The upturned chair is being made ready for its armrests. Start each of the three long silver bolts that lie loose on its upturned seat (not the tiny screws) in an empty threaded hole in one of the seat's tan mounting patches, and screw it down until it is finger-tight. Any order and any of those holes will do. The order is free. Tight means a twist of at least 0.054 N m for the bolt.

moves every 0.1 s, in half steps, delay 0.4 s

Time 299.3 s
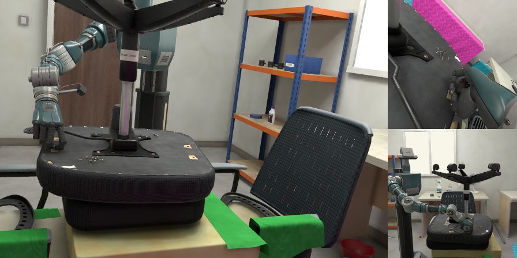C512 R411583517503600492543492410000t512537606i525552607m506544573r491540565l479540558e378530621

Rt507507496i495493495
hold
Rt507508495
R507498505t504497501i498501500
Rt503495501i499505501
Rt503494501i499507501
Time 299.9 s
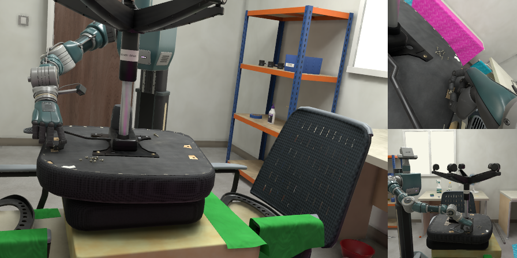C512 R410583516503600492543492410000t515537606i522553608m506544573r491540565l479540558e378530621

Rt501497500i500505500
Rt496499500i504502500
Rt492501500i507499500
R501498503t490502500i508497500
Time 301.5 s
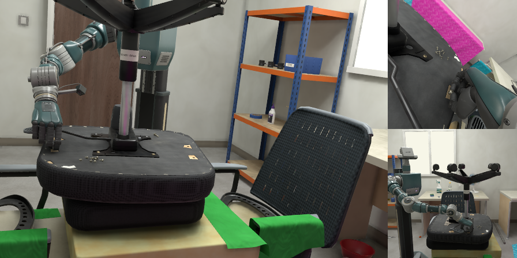C512 R411583516503600492543492410000t514537606i521553608m506544573r491540565l479540558e378530621

R508498506
Rt502495501i499503500
Rt502494501i499507501
R513498505i499506500
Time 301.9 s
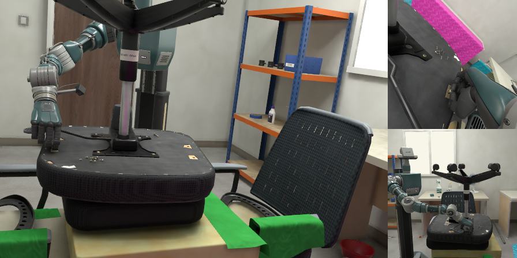C512 R409583516503600492543492410000t518539605i520553607m506544573r491540565l479540558e378530622

Rt498498500i502503500
Rt493500500i505500500
R500500500t490501500i508498500
Rt492502500i506497500
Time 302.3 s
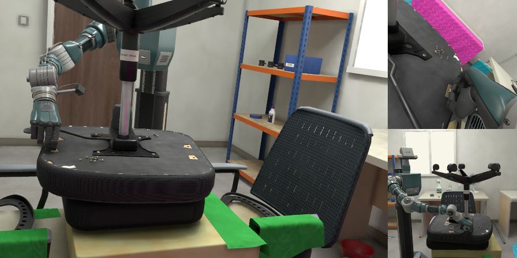C512 R411583517503600493544492410003t519534606i519557608m506544573r491540565l479540558e378530622

Rt497504499i502495499
Rt504508498i497492497
Rt506510497i494489496
Rt507507498i495492496
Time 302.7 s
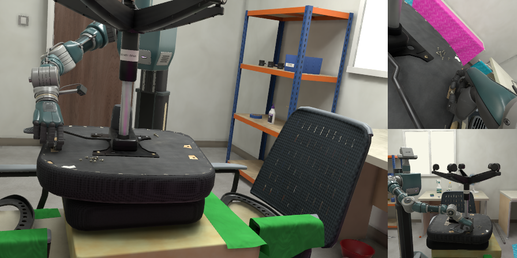C512 R411583517503600493544492410003t512533606i525558608m506544573r491540565l479540558e378530621

Ri497493496
Rt506506497i500494497
R504498506t506506496i500494496
Rt506506496i498493495
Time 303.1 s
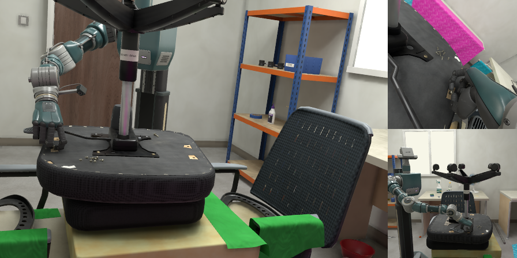C512 R411583516503600492543492410000t512538606i521553608m506544573r491540565l479540558e378530621

Rt506506496
Rt506507496
Rt506507496i501493496
hold
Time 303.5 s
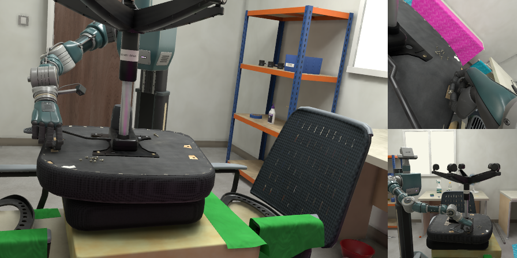C512 R410583516503600492543492410000t514538606i522553608m506544573r491540565l479540558e378530622

R511498505t502495501i499502501
Rt503494501i499505501
Rt503494501i499506501
Rt500497500i500505500
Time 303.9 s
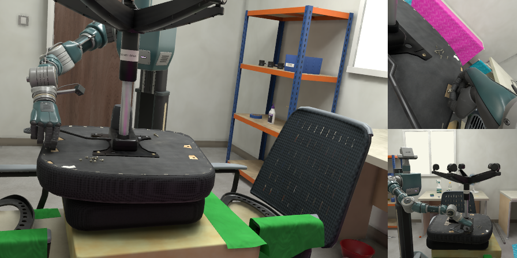C512 R410583516503600492543492410000t517539605i519553607m506544573r491540565l479540558e377530622

Rt495500500i504502500
R502500501t491501500i507499500
Rt491502500i508497500
R501498503t495503500i504495499
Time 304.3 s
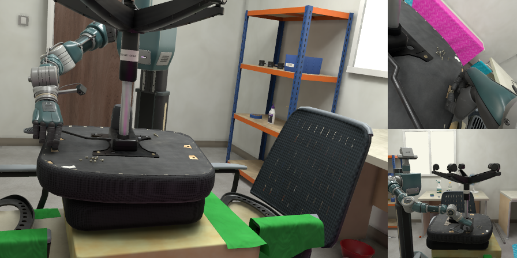C512 R411583517503600492544492410004t519532606i518559608m506544573r491540565l479540558e378530622

Rt501506499i499493498
Rt506510497i495490496
Rt507510496i495490495
Rt506506498i496492496
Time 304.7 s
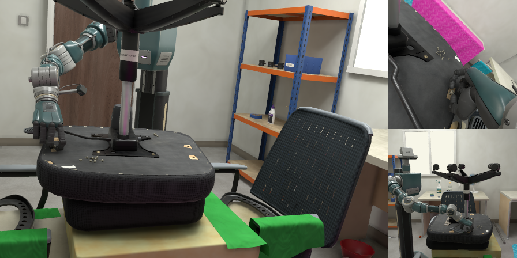C512 R411583517503600492544492410002t510534606i527556608m506544573r491540565l479540558e378530621

Ri497493496
Rt506506497
hold
R505500504t506506496
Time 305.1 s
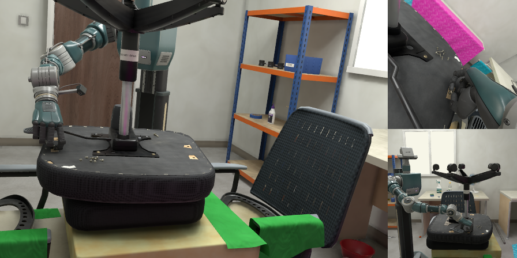C512 R411583517503600492543492410000t513538606i523553608m506544573r491540565l479540558e378530622

hold
Rt506507496
Ri498492495
Rt506507496
Rt503497500i498503500
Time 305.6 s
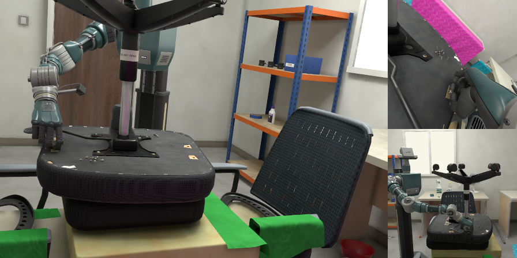C512 R410583516503600492543492410000t515537606i523553608m506544573r491540565l479540558e378530621

R508498506t501494500i500507500
Ri502506500
Rt497498500i503503500
Rt495500500i506499500
R502500501t493501501i507498500
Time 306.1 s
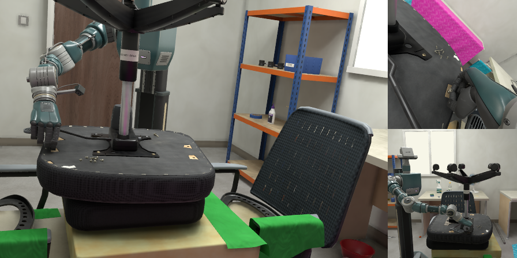C512 R410583516503600493543492410000t517537605i519554608m506544573r491540565l479540558e378530622

Rt495502501i505497500
Rt499504500i500494499
Rt504509498i495491497
R501498503t507511496i494489495
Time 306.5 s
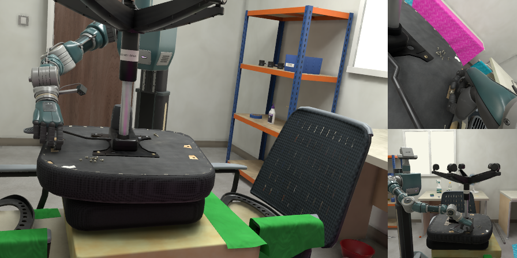C512 R411583517503600492544492410004t513533605i524558608m506544573r491540565l479540558e378530622

Rt507507497
Ri496493496
hold
Rt506506497
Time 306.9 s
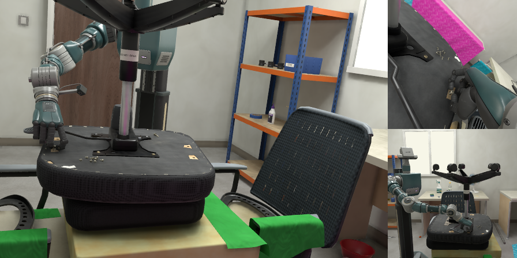C512 R411583517503600492543492410000t512538606i525552607m506544573r491540565l479540558e378530622

hold
hold
Rt505507496
hold
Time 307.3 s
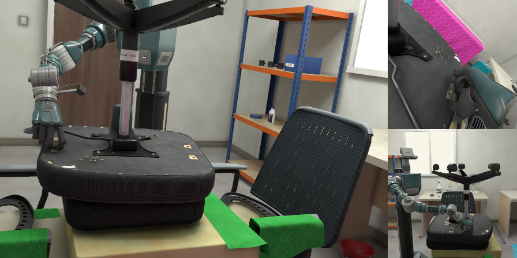C512 R411583516503600492543492410000t513537606i525552608m506544573r491540565l479540558e378530621

Rt505507496
Rt503506497i496494496
Rt501501498i497500498
Rt500496500i499505500
Rt500496500i501505500
Rt501496500i500504500
Rt503498500i499502500
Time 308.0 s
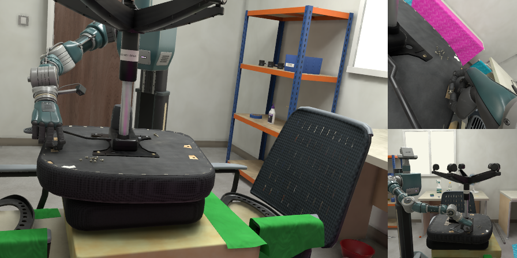C512 R410583516503600492543492410000t514537606i522553608m506544573r491540565l479540558e378530622

Ri497501500
Rt501500500i500501500
Ri500501500
Rt501500500i498502500m500499501r500500501l500500501
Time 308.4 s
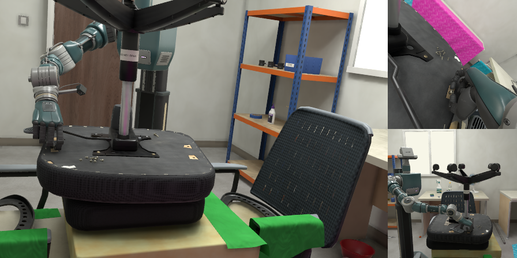C512 R411583517503600492544492410004t514533606i522558608m506544573r491540565l479540558e378530622

Rt502499501i498503500
Ri498502500m500499501
Ri499501500l500499501
R503498503i499500500
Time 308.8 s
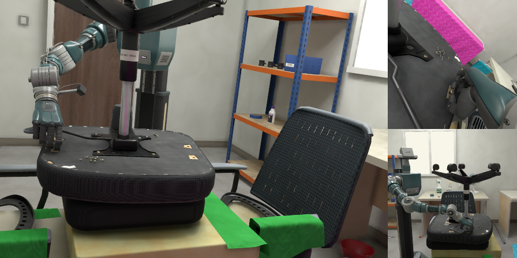C512 R411583517503600492543492410005t516532606i521560608m506544573r491540565l479540558e378530622

hold
R503498503
hold
hold
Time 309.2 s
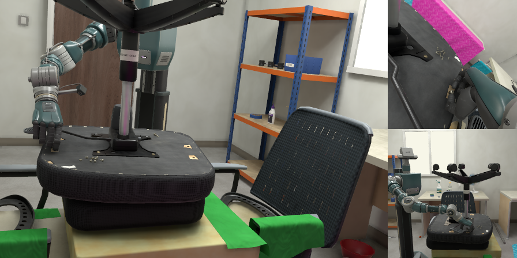C512 R411583517503600492543492410006t518532607i518562608m506543574r491540566l478539560e378530622

Rt500504500i500497500
Rt499505500i500495500
hold
Rt500498500i501495500
Ri500495500
Ri500495500
Rt500502498i500498498
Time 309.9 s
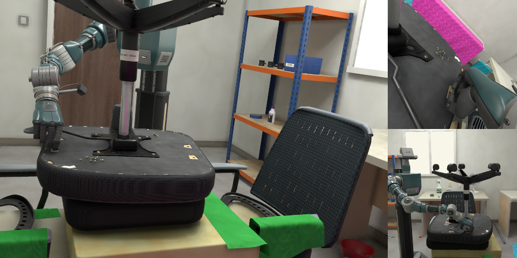C512 R411583517503600492543492410001t517534607i518558608m506543574r491540566l478539560e378530622

Rt501507497i501496497m500500498r499500498l501501498
Rt501510496i502493495m500500497r500500497
Rm500500497l501501497
Rt501509496i501492495m500500497r500500497
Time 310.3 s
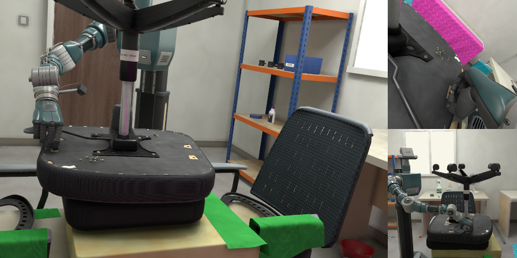C512 R411583517503600492544492410001t517533606i519555608m506543574r490540566l478539560e378530622

Ri501491495m500500497r500500497l500500498
Rt501509496m500500497l500500498
Rm500500497r500500497l500500498
hold
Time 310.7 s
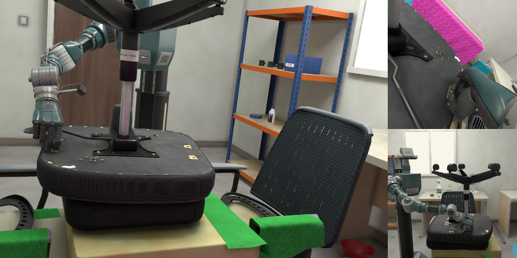C512 R411583517503600492543492410000t518535606i520554607m506543570r490540563l479540557e378530622

Rm500500497r500501497l500501498
hold
hold
Rt502509495m500501498r499501498l500501498
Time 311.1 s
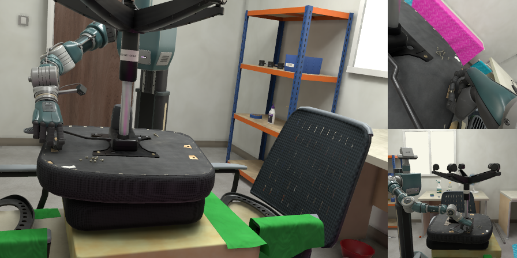C512 R411583517503600492543492410000t517535606i523553607m506543567r490540559l479540554e378530622

Rt502506497i497494497
Rt502504498i496497498
Rm500501500r500501500
hold
Ri501496498
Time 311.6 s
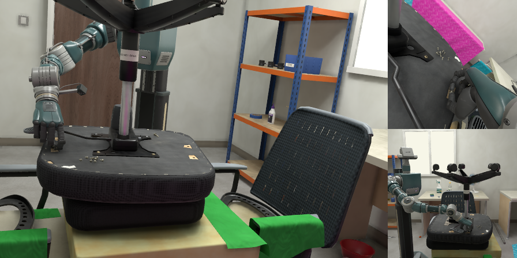C512 R411583517503600492544492410000t517535606i522554608m506544563r490542556l478542551e378530622

hold
hold
Rt501509496i501492496m500500501r500500501l500500501
Rt500501499i500502499m500500502
Rt500498500i500505500m500500503r500499502l500499502
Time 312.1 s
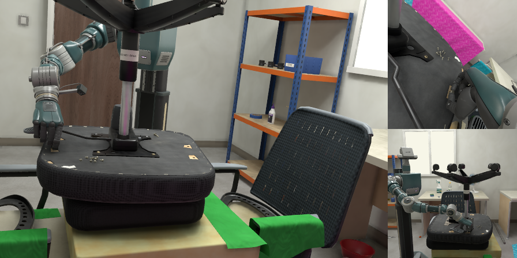C512 R411583517503600492544492410000t518535606i519554608m506545564r490542556l478542551e378530622

Rt498498500i503504500r500499502
Rt495499500i506501501m500500502r500499503l501499502
Rt492501500i508498500m500500502
Rt493502500i506497500
Rt497503500i501495499m500500502r500500501l500500501
Rt503507498i496492497r500500501
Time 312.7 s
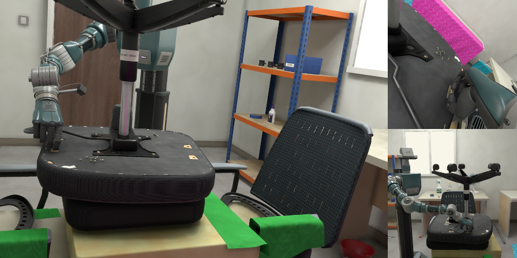C512 R411583517503600492544492410004t514533606i523558608m506545567r490541560l478541554e378530622

Rt507511496i494489495l500500501
Rt509508497r500500501
hold
Rt507507497i495492495m500500501
